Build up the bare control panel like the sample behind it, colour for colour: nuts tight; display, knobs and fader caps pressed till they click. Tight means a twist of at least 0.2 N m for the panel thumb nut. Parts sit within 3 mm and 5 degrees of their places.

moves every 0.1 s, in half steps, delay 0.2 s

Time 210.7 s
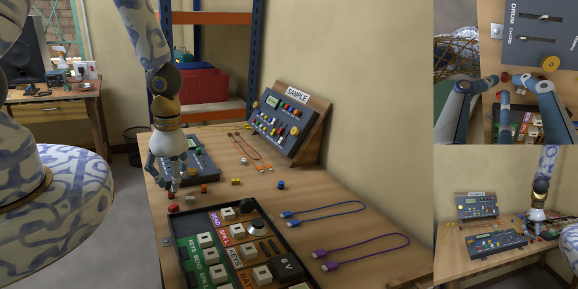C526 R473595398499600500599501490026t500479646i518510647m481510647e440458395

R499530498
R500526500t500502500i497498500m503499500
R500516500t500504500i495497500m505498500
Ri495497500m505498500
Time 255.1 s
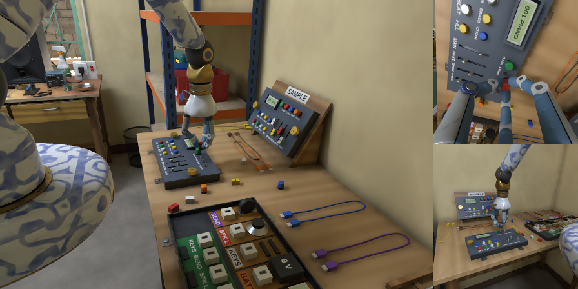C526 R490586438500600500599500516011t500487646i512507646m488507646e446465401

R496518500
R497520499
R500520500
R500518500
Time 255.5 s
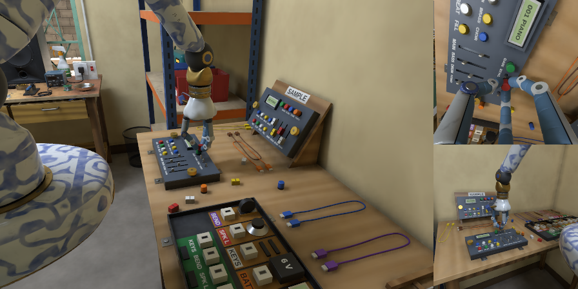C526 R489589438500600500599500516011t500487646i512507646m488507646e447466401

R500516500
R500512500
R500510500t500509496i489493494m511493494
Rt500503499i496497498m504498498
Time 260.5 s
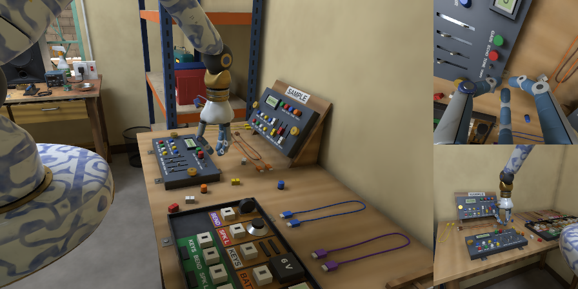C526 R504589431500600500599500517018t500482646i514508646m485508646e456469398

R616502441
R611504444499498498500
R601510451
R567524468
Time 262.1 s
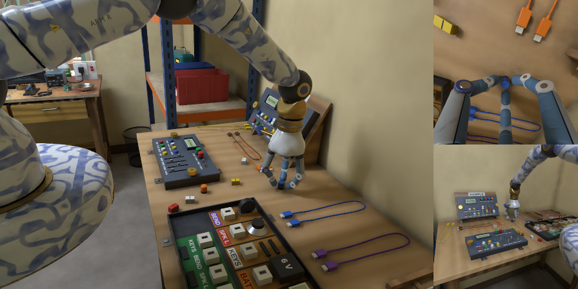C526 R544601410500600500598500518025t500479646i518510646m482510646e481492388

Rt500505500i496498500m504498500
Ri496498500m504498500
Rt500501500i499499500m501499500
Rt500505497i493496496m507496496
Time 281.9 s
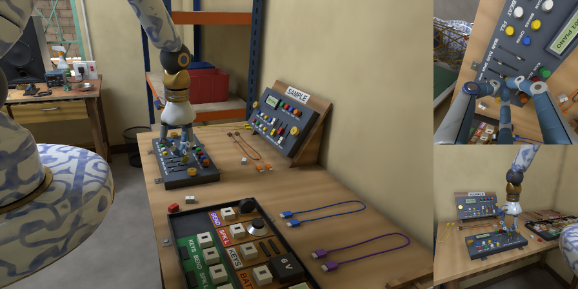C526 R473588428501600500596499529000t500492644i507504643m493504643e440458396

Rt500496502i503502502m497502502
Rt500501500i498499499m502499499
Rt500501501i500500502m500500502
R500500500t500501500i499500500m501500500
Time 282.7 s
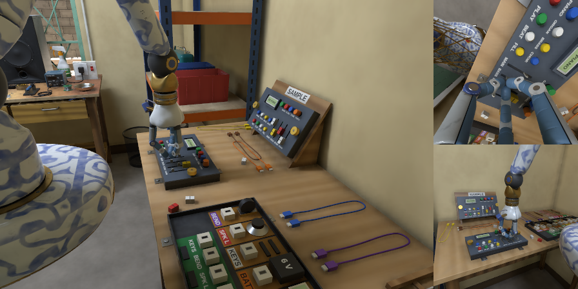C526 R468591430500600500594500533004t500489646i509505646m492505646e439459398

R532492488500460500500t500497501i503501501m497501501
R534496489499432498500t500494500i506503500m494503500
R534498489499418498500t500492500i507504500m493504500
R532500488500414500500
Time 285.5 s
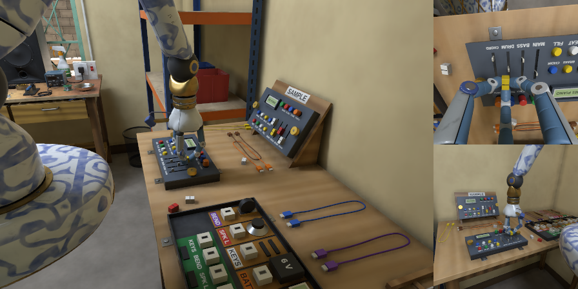C526 R479591426500600500526500596010t500486646i511507646m490506646e453461390

R467512515500488500500t500507497i493493496m506496497
R485514507
hold
hold
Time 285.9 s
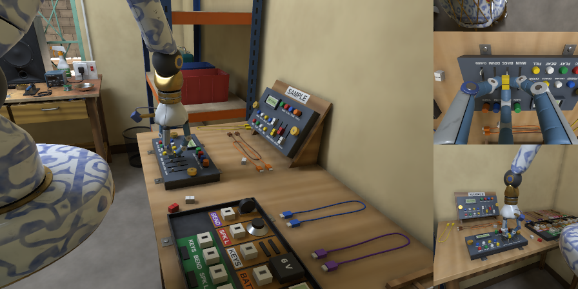C526 R470591431500600500519500598011t500485647i511507647m490506646e448459392

hold
R500500500
hold
R501504502
R502506504
R499508503
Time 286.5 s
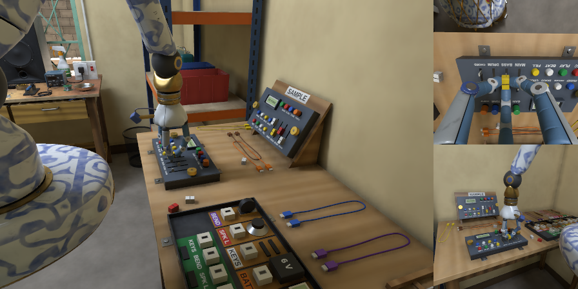C526 R470591431500600500519500598011t500485647i511507647m490506646e448460393

R498508501
R499510498
R502510499
R500508500
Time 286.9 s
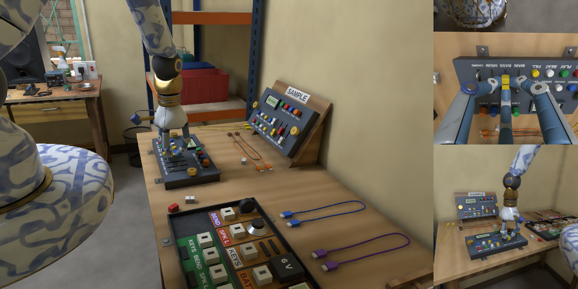C526 R469593431500600500519500598011t500485647i511507647m490506646e448461394

R499506498t500508497i492492495
Rt500508496i491491494m507495496
Rt500509495i490490493m508494495
Ri491490494
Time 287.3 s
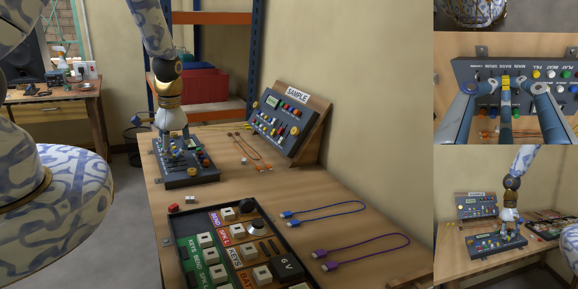C526 R470594431500600500519500598010t500486647i511507647m490506646e449461394

R499500498t500509496m508495496
R499494498
R501494497
hold
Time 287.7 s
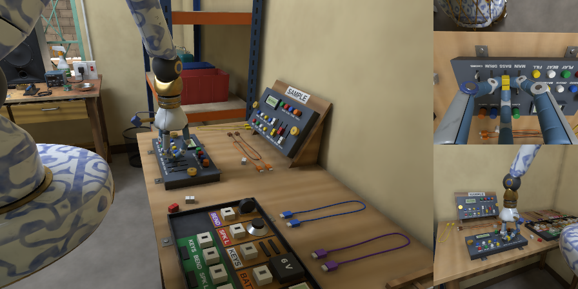C526 R470593431500600500519500598010t500486646i511507646m490506646e448461394

R502500499
R500504500
R500506500
R500506500
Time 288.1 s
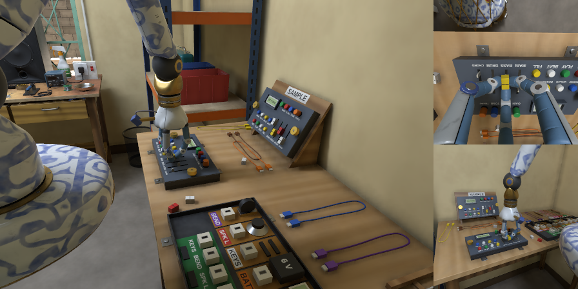C526 R470593431500600500519500598010t500485647i512506646m491505646e448461394

R500506500
hold
Rm506496496
hold
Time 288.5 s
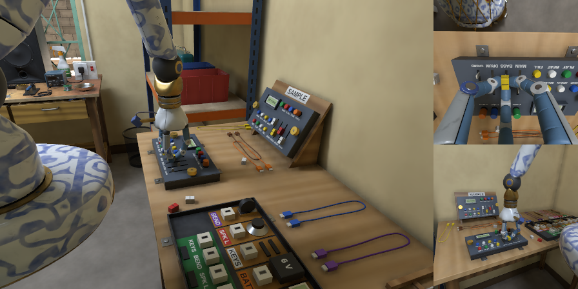C526 R470594431500600500519500598010t500485647i512506646m491505646e449461394

R500504500
R500500500
R500494500
hold
R501496502
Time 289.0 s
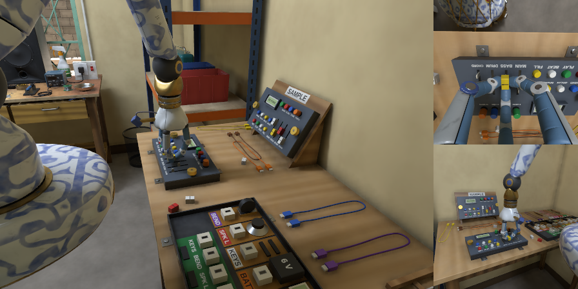C526 R470593431500600500519500598010t500485647i512506646m491505645e449461394

R503500501m505496498
R500502500
R500506500
R500508500
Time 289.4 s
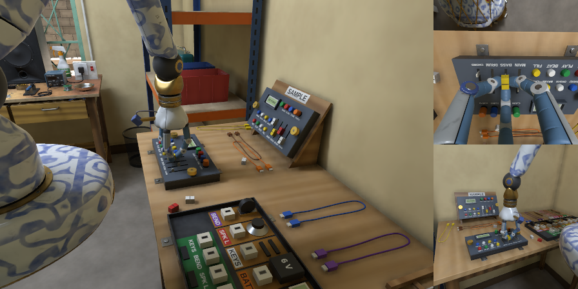C526 R470593431500600500519500598010t500485647i512506646m490505646e449461394

hold
hold
hold
R500504500
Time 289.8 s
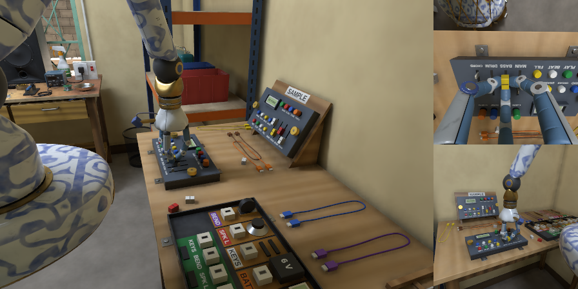C526 R470594431500600500519500598010t500485647i512506646m490505646e449462395

R500506500t500508496i492493495m504497497
R500504500t500503499i497498499m501499499
Rt500499500i501500500m499500500
Rt500499500i501500500m499501500
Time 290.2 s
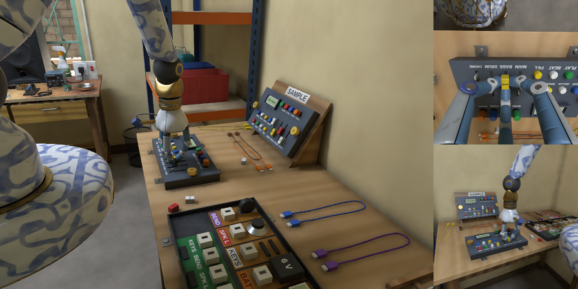C526 R470595431500600500519500598010t500485647i512506646m490505646e449462395

Rt500498500i502500500m498501500
Rt500498500i502501500m498501500
Rt500497499i503502499m497502500
hold
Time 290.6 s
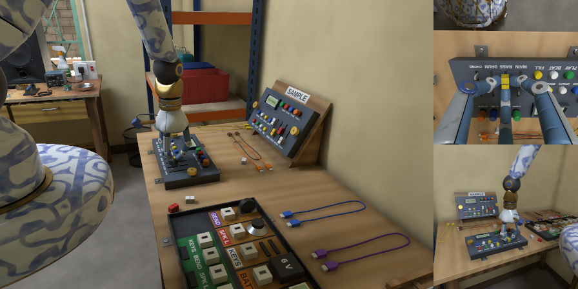C526 R470595431500600500519500598015t500482647i514507647m488506646e449462395

Rt500499500i502501500m497502500
Rm497502500
Rt500501500
R500490500
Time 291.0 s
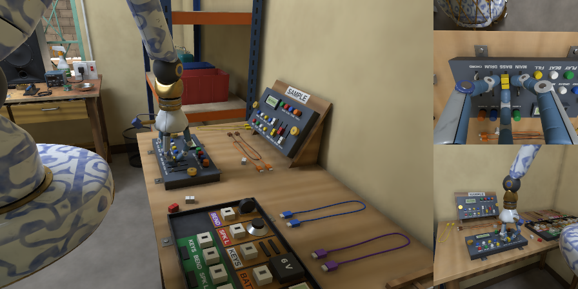C526 R470595431500600500519500598021t500480647i516509646m485508646e449462395

R500482500i500501500
R495480498
R490482498t500503500i498499500m501499500
R493486499t500505500i496498500m503498500
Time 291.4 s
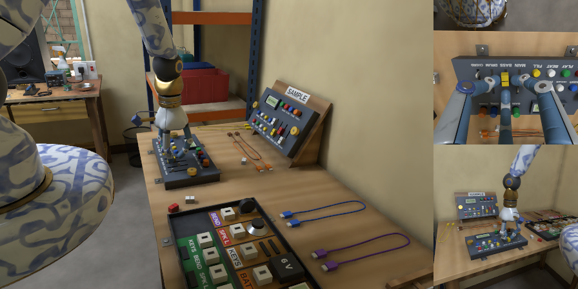C526 R470593431500600500519500598022t500481647i516509646m484509646e449461394

R497490499t500505500
Rt500505500i496498500m504498500
R500498500t500505500i496497500m504498500
Rt500505500i496497500
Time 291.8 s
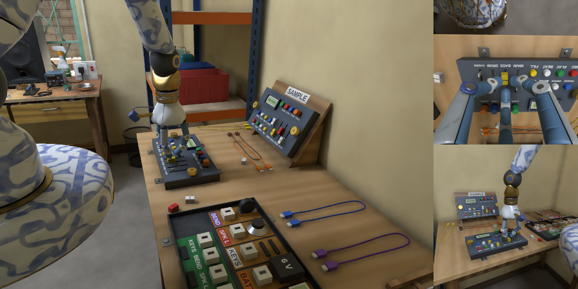C526 R468590431500600500519500598014t500486647i513508647m486508646e447459392

Rt500505500i496497500m504498500
Rt500505500i495498500m504498500
R500502500t500505500i495498500m504498500
R500506500i495497500m504498500
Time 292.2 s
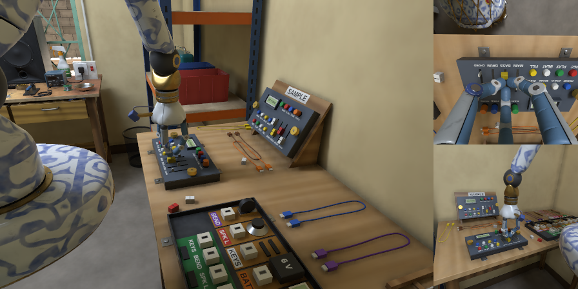C526 R468590431500600500519500598004t500492647i509505647m490506646e447459392

R500512500i496497499m504497500
R500512500m502499499
R500510500500502500500t500506497i493495496m505497497
R500510500500512500500t500508496i489493494m508495495
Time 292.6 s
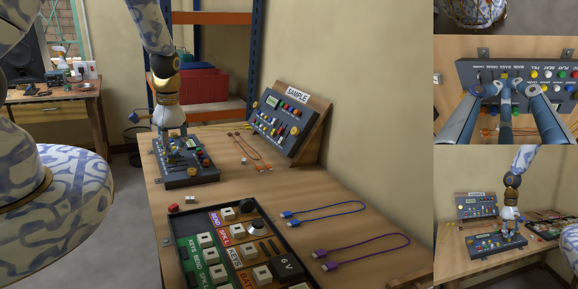C526 R468591431500600500519500598000t500494648i507505648m493505647e447460393

R500510500500520500500t500510495i486491491m512493493
R500514500500514500500t500510495
R500516500
R500520500m511492493
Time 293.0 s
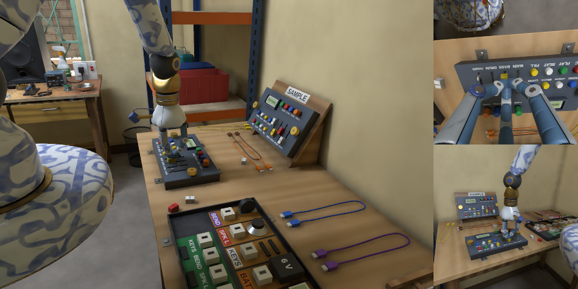C526 R468592431500600500528500596000t500496646i506505648m494505646e447460394

R500524500
hold
hold
R500510500
R501498497
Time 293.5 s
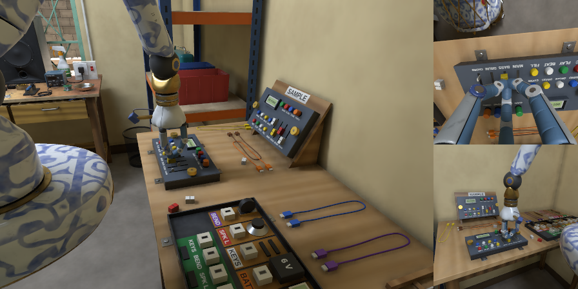C526 R468592431500600500528500596000t500496646i506506648m494506646e447460394

R507488486500502500500t500503498i493494494m506495496
R513480470500508500500t500493499i503500497m497500499
R528484439500534500500t500486500i509503498m491504500
R540494412500562500500i510505500m491505501
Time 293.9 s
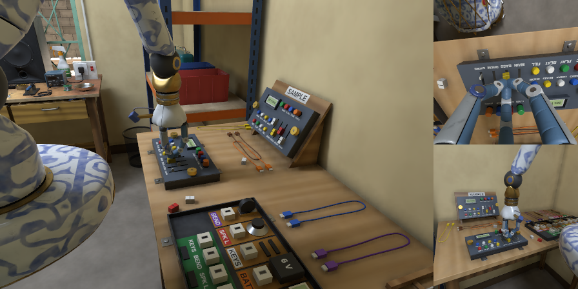C526 R469590429500600500530500596000t500495647i506505648m493505646e446459393

R546498396500574500500i508504501
R547500394500578500500t500497500
R546508398500578500500
R542518409500578500500
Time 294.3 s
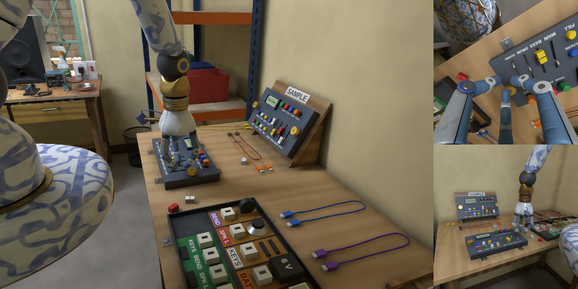C526 R478589410500600500569500572020t500482647i515509647m485509647e448455385

R525530443498576501500
R508536479498570501500
R501526497500544500500
hold
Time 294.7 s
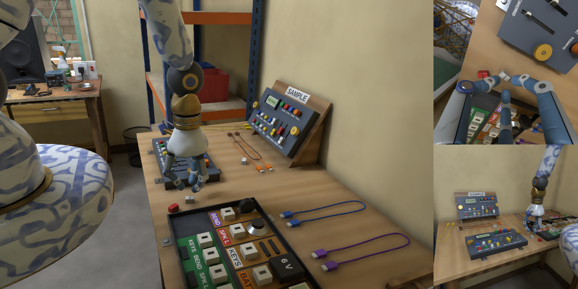C526 R485594394500600500598500522021t500481647i516509647m484509647e454456380

hold
hold
R499512498
R498526496
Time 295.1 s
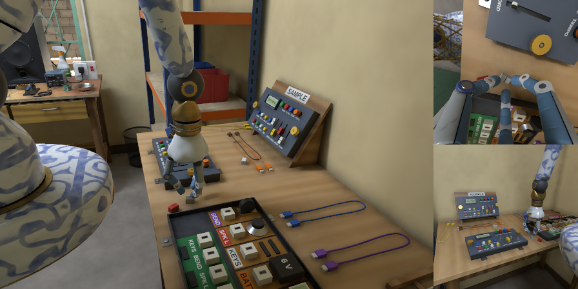C526 R485596394500600500600500509021t500481647i516509647m484509647e456458382

R499530498
R500528500t500503500i497499500m503498500
R497518499t500505500i496497500m505497500
Rt500505500i496497500
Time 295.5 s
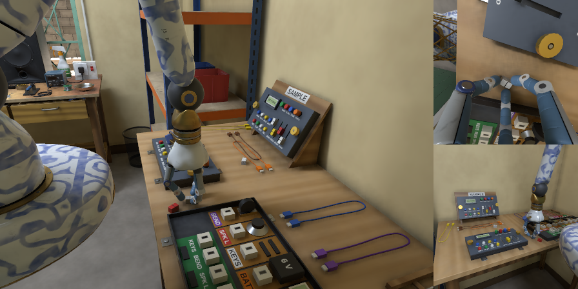C526 R484601394500600500600500509021t500481646i516509647m484509647e459461383

Rt500505500i495497500m505497500
R500504500t500502499i497498498m503498498
Rt500505497i493496496m507496496
Rt500508495i489494493m511494493
Ri489494494
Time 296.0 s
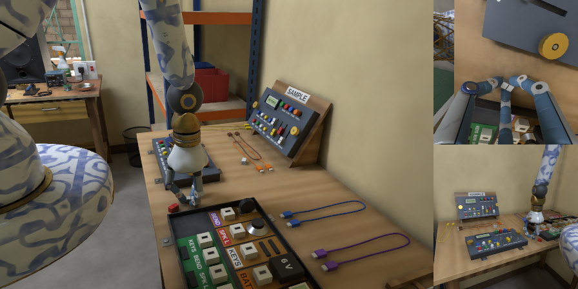C526 R485602393500600500600500509014t500485647i513508647m487507647e460462384

R500498500
R500478500t500506497
R495452504500498500500
R481436531500492500500
